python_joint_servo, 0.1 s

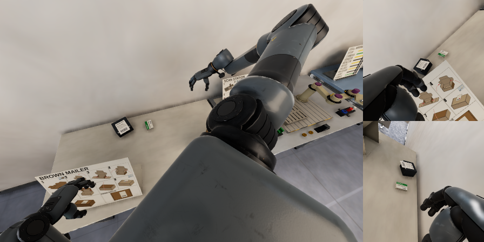R joints 49 110 -107 80 6 45 67, 394 -612 352, -1 0 -100, 86 52 -1, 76, tips 17 0 124, 28 93 125, 6 93 124, -17 93 121. L joints -20 -5 -17 144 11 -95 -30, 377 143 358, 0 -1 -100, -76 65 0, 66, tips 17 -6 124, 27 -88 125, 6 -89 125, -16 -88 121. Torso joints 931. Base. Head -51 55. Camera 96 -57 875, 36 -45 -82, -78 -62 0
right.servo_j([0.852, 1.911, -1.871, 1.394, 0.106, 0.785, 1.174])
right.gripper.move(0.076)
right.move_thumb(0.017, 0.000, 0.124)
right.move_index(0.028, 0.093, 0.125)
right.move_middle(0.006, 0.093, 0.124)
right.move_ring(-0.017, 0.093, 0.121)
left.servo_j([-0.348, -0.091, -0.298, 2.508, 0.192, -1.660, -0.529])
left.gripper.move(0.066)
left.move_thumb(0.017, -0.006, 0.124)
left.move_index(0.027, -0.088, 0.125)
left.move_middle(0.006, -0.089, 0.125)
left.move_ring(-0.016, -0.088, 0.121)
torso.move(0.931)
base.move(0.000, 0.000, 0.000)
head.move(-0.896, 0.963)

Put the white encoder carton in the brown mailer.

right.servo_j([0.852, 1.913, -1.871, 1.396, 0.107, 0.784, 1.173])
right.move_ring(-0.016, 0.092, 0.121)
left.servo_j([-0.350, -0.090, -0.298, 2.510, 0.192, -1.659, -0.529])
left.move_thumb(0.016, -0.006, 0.124)
base.move(0.000, 0.000, 0.126)
head.move(-0.894, 0.963)
